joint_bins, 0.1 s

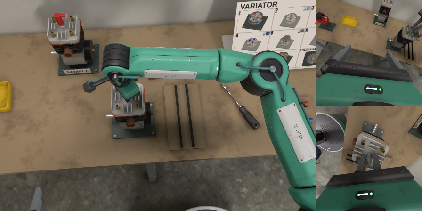R joints 107 14 -97 70 -74 93 -37, 676 -32 251, -1 0 -100, 100 5 -1, 20. L joints 51 58 -6 124 -105 95 20, 546 352 362, 72 -29 -64, -38 -93 -1, 110. Torso joints 555. Base. Camera 305 87 1113, 31 -20 -93, -55 -83 -1

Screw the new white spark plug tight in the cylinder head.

131 128 124 128 131 126 171 0 128 128 128 128 128 128 128 255 128 128 128 128
